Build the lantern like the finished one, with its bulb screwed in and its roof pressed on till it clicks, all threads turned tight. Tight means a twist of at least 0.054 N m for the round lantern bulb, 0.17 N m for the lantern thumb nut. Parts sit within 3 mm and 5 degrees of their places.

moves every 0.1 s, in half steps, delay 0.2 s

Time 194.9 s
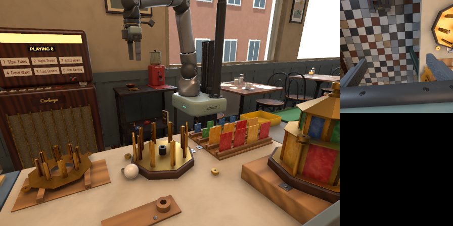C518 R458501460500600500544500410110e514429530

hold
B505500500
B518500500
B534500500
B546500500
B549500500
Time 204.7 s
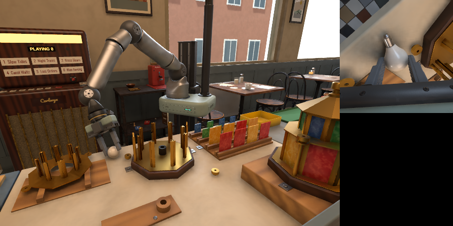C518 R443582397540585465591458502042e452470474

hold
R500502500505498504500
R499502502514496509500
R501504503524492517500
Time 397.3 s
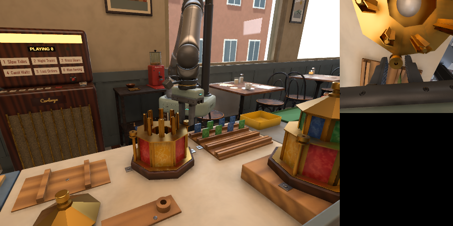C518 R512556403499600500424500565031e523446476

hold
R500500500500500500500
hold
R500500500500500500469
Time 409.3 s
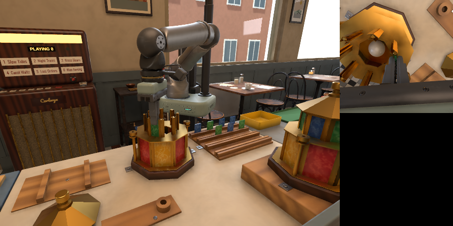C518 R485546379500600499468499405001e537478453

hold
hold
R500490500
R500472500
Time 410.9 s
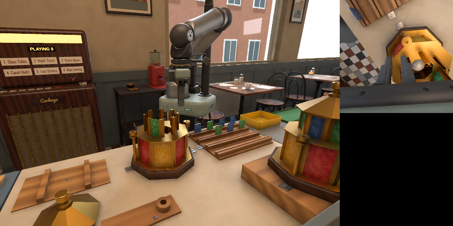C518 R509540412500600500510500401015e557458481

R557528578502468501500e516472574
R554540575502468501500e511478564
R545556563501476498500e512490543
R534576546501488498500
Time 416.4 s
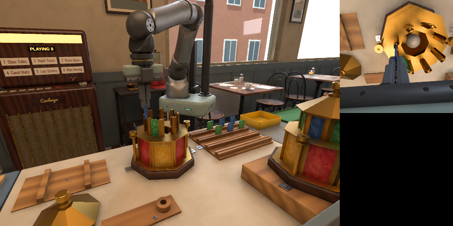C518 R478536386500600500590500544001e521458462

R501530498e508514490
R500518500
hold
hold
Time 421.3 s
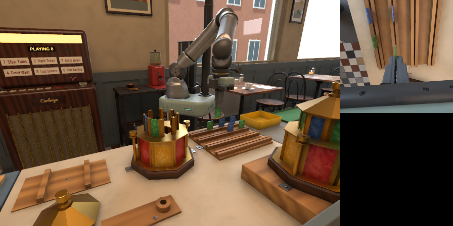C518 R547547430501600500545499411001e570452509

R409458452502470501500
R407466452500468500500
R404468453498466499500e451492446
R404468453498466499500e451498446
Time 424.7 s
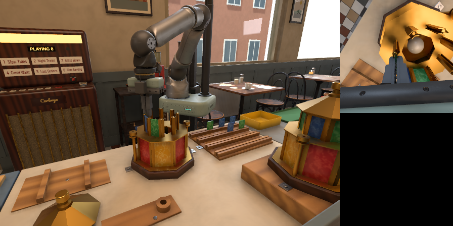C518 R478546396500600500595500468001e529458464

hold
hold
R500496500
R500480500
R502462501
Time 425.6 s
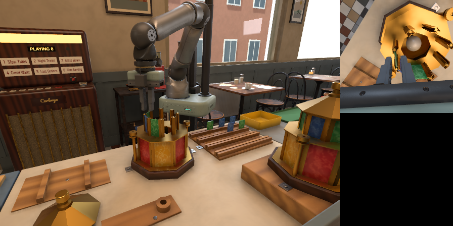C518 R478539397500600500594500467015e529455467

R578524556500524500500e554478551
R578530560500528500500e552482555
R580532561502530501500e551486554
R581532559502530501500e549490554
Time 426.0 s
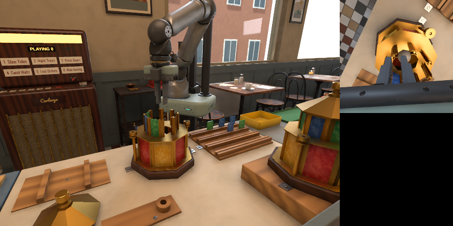C518 R492538407500600499589500455015e539449478

R580532561500532500500e549492554
R580532561501532498500e548496556
R581532559501532498500
R581534559500532500500
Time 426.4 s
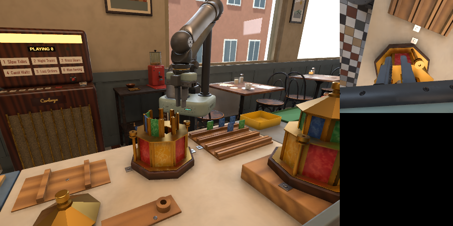C518 R510545420499600500576500435015e550446491

R580532561500530500500
R580534561500528500500e545508557
R577540557502524501500e546516550
R570548553503522499500e541520540
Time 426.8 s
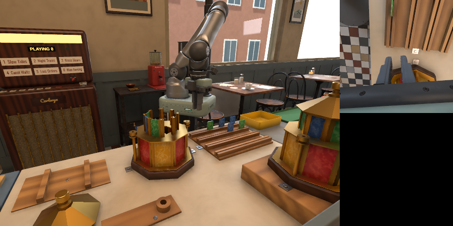C518 R528552434500600499558499419015e560446504

R550564537501514498500e534524512
R529576521e529528485
R512564508
R503544503
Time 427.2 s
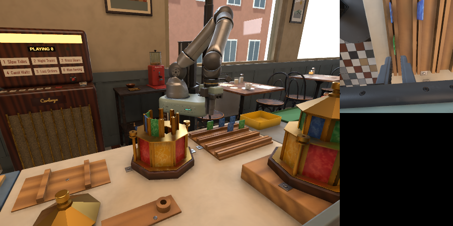C518 R542563445500600500544500410015e569450512

R500522500
hold
R500500500500500500500
hold
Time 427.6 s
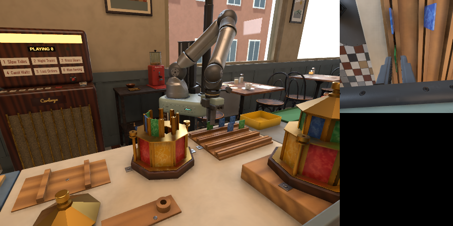C518 R544574446500600500544500410015e572455507

R500500500500500500484
hold
hold
hold
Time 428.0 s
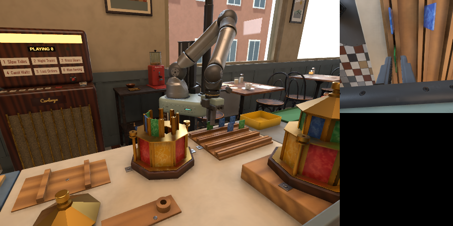C518 R544574446500600500544500410007e572455507

R501496498
R501480498
R501458498
R496430492
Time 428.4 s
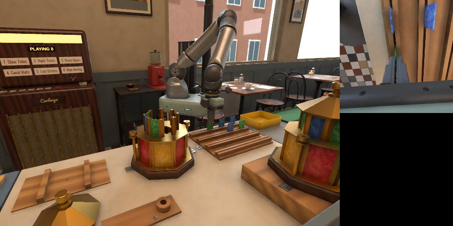C518 R544574446500600500544500410001e572455507

R487412483e454452528
R471414462500490500500e450458503
R457426442500480500500
R449440429500472500500
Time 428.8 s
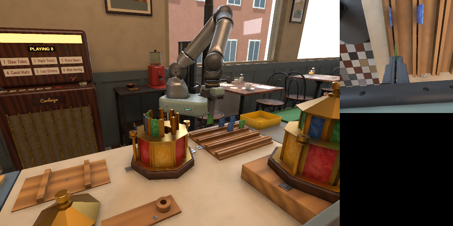C518 R543560444500600500544500410001e566447513

R445450423500470500500
R444454420500468500500
R444454420500466500500e470508440
R443454422500464500500e470512440
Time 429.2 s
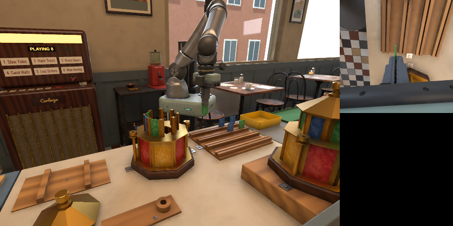C518 R532546429500600500561500420001e556443505

R443456422499464502500e467512439
R443456422500466500500e462514440
R443454422498466499500e461518437
R444454420498468499500
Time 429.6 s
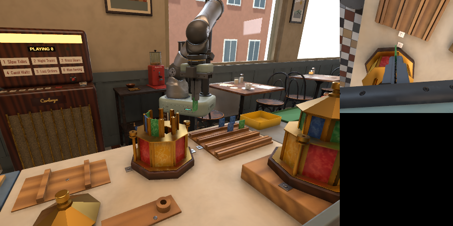C518 R519535412500600500580500440001e549445491

R446458425500472500500
R455476437500478500500
R466496452498486499500
R480516472498492499500
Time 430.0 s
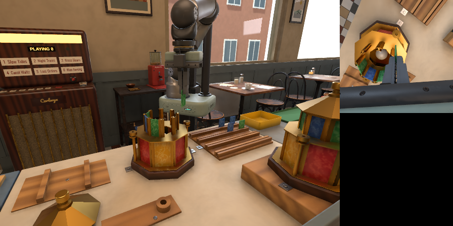C518 R507525394500600501592500461001e540450477

R491528488
R499522497
hold
R500500500
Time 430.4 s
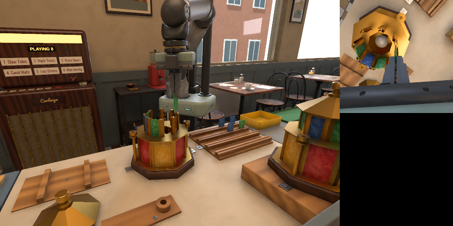C518 R502528387501600500595500468001e535454470

hold
hold
R500508500
R500516500
R500518500e508510495
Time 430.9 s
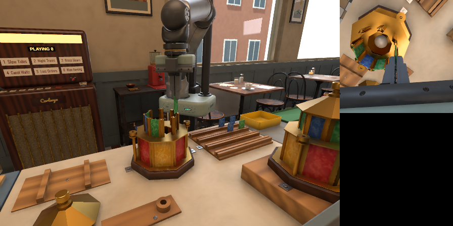C518 R502529387500600500595500468001e536455470

R499520502
R500532500
R500546500
R500550500
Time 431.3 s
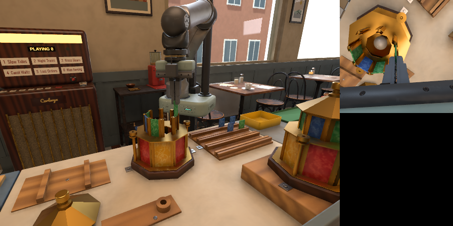C518 R502533387500600500595500468001e537456469

R500546500
R500536500
R500524500
R500510500
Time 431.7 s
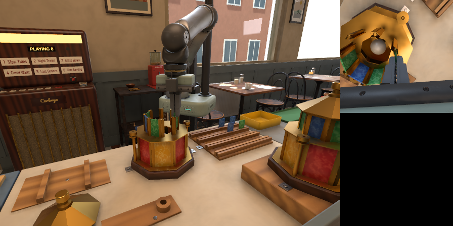C518 R502544387500600500595500468001e537459466

hold
hold
R500500500500500500514
hold
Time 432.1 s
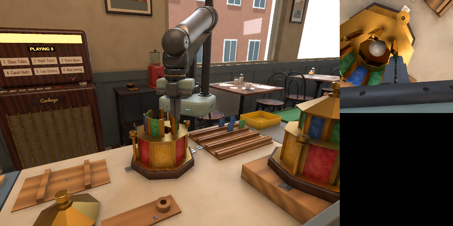C518 R502546387500600500595500468001e538460466

hold
hold
R500490500
R500470500
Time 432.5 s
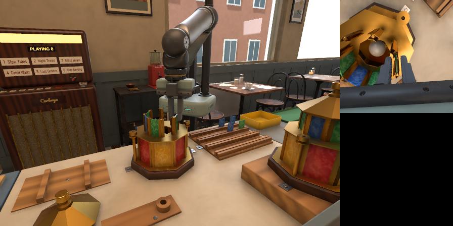C518 R502546387500600500595500468015e538460466

R507454505500502500500
R518448515500504500500e512480526
R536466530500508500500e528478535
R556498546500516500500
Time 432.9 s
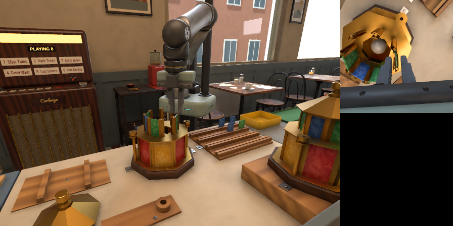C518 R503539388500600500594500467015e537458468

R569526557502522501500
R574538561502526501500
R578540562500528500500e551490552
R577540564500530500500e553494553
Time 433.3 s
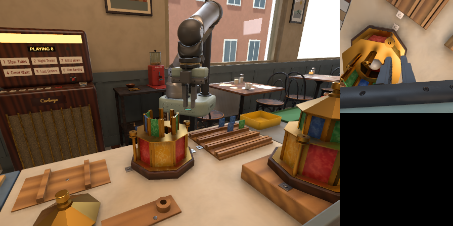C518 R516540399500600500589500454015e545453477

R577542564500530500500e549498552
R578542562500532500500
R577542564502532501500
R577542564502530501500
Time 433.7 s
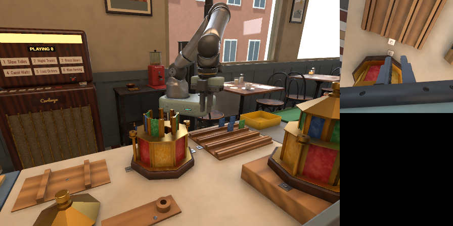C518 R533549413500600500576500435015e556451489

R578542562500530500500e545510552
R576540561500528500500e545514552
R576540561500526500500e541514551
R574540561500524500500
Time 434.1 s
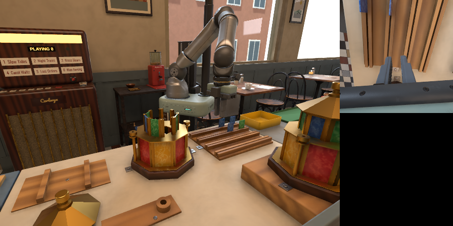C518 R550558427500600500559500419015e566452501

R561538550500518500500e514502531
R541536534501510498500e502500511
R522536516501504498500e508508496
R508540507
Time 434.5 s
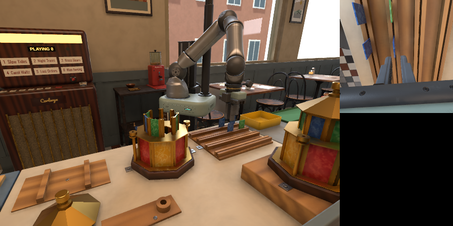C518 R564567439499600500545500411015e573454511

R501530503
R498514499
R500502500
hold
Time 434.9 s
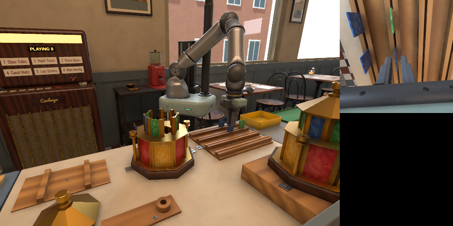C518 R566574440500600500544500410015e575457509

hold
R500500500500500500484
hold
hold
hold
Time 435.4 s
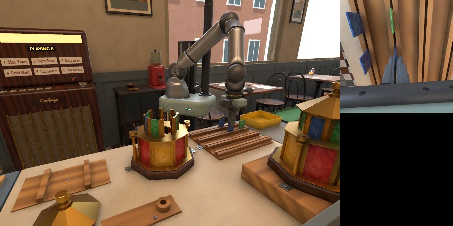C518 R566574440500600500544500410002e575457509

R500490500
R500472500
R498446499e472468518
R495420496e454452522
R482408485
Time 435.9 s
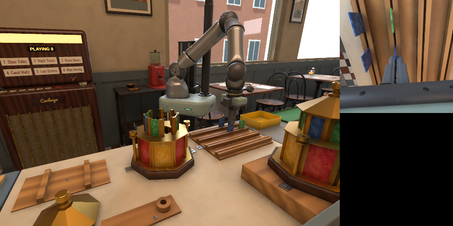C518 R566571440500600500544500410001e574455510

R468410471
R452424457
R435442445
R427458438
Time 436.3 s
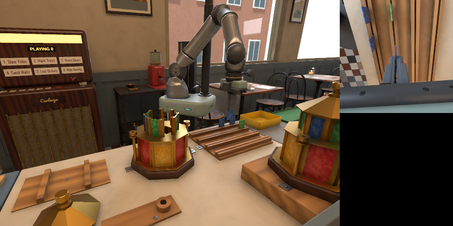C518 R562552437500600500544500410001e564446514

R426466435e482506449
R424470434e485510448
R424470434e480510444
R421470436e476512443
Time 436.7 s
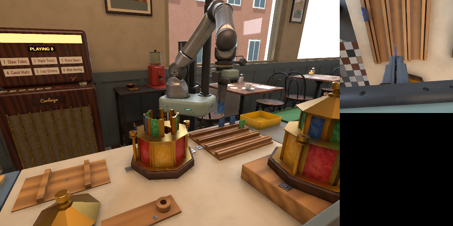C518 R547541424500600500544500410001e558444505

R423470436e473514439
R424470434e471518439
R424470434
R424470434
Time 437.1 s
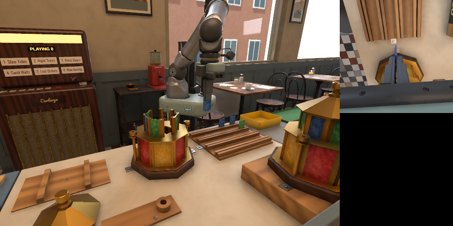C518 R530535409500600500544500410001e553447492

R424470434
R424470434
R423470436e453534436
R431480443
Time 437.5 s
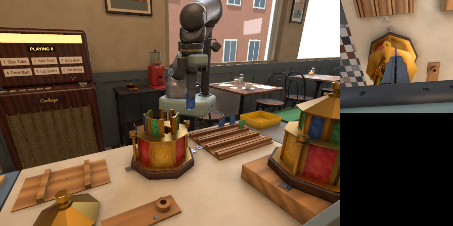C518 R513528394500600500544500410001e544452477

R447498453
R465514468
R480528484
R493526495
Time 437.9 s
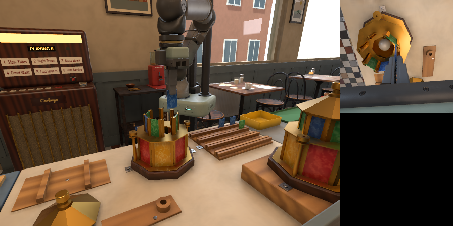C518 R498524382500600500544500410001e534459465

hold
R502502501
hold
R500500500
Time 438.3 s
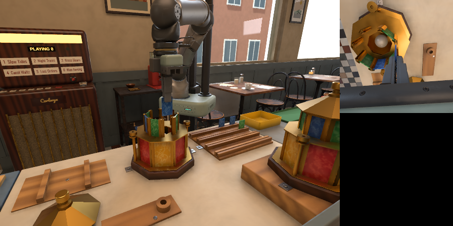C518 R495528380500600500544500410001e532462462

R500504500
R500512500
R500518500
R498520499
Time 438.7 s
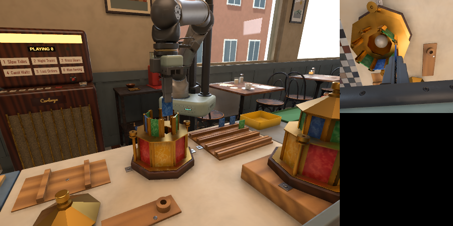C518 R495529380500600500544500410001e532462462

R500526500
R500538500
R500548500
R500552500e510520489
